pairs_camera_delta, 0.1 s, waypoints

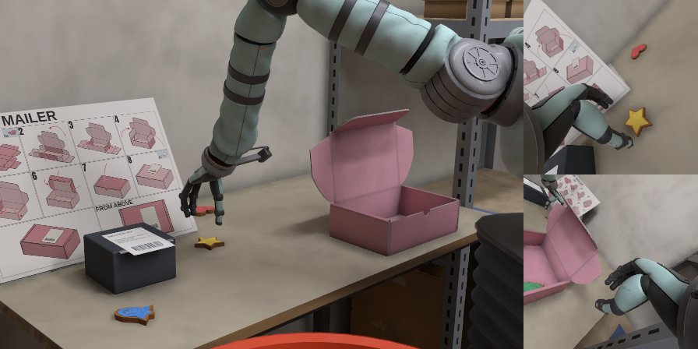R 431 -134 1527, -23 94 24, -90 -30 32, 29, tips 13 18 104, 18 60 105, 3 60 105. L -111 78 1332, -1 97 25, 74 17 -65, 65, tips 13 0 105, 18 -78 105, 4 -78 105. Base. Camera 471, 1 -97 -25

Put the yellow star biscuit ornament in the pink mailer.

R: position x=+0 y=+0 z=+0 rotation rx=+0.0 ry=+0.4 rz=+0.3 grip=+1 thumb thumb_x=+0 thumb_y=+0 thumb_z=+0 index index_x=+0 index_y=-1 index_z=+0 middle middle_x=+0 middle_y=+0 middle_z=+0 | L: position x=+3 y=+24 z=+17 grip=+4 thumb thumb_x=+0 thumb_y=+2 thumb_z=+0 index index_x=+0 index_y=-2 index_z=+0 middle middle_x=+0 middle_y=-2 middle_z=+0 | base forward=+0 left=+0 turn_left=+0.0
